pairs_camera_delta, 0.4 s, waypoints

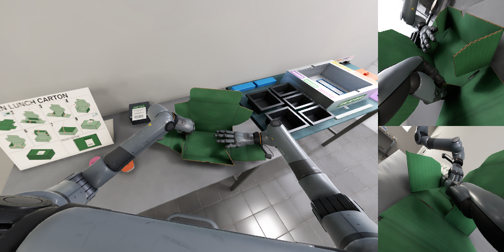R 207 108 738, -56 43 70, -82 -41 -40, 27, tips 58 103 74, 33 140 100, 6 153 101, -22 143 98. L -16 34 723, 1 31 95, -100 -3 2, 0, tips 16 -41 122, 24 -54 125, 6 -57 124, -14 -59 121. Base. Head 8 52. Camera 1446, 0 -62 -79

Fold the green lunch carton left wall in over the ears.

R: position x=-1 y=-4 z=-5 rotation rx=-2.1 ry=-0.1 rz=+0.1 grip=+1 thumb thumb_x=+0 thumb_y=+1 thumb_z=+0 index index_x=+0 index_y=+3 index_z=-4 middle middle_x=+0 middle_y=-1 middle_z=+1 ring ring_x=+0 ring_y=-1 ring_z=+0 | L: position x=-1 y=+4 z=+8 rotation rx=-0.6 ry=-0.3 rz=+0.1 thumb thumb_x=+3 thumb_y=-13 thumb_z=-5 index index_x=-1 index_y=+9 index_z=-4 middle middle_x=+0 middle_y=+3 middle_z=-1 ring ring_x=+0 ring_y=+2 ring_z=+0 | base forward=+0 left=+0 turn_left=+0.0
